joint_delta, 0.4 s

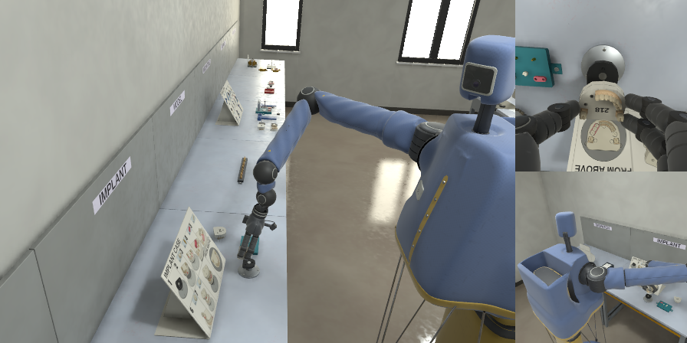R joints 94 50 -120 118 -57 -25 62, 699 -290 115, 29 0 -96, 0 100 0, 57, tips 0 -40 176, 15 40 178, -15 39 178. Torso joints 832. Base. Camera 607 1046 1139, 3 -89 -45, -100 -6 4

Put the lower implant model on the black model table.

R488512498508522484477485t500515497i500487498m500488498 B500500500
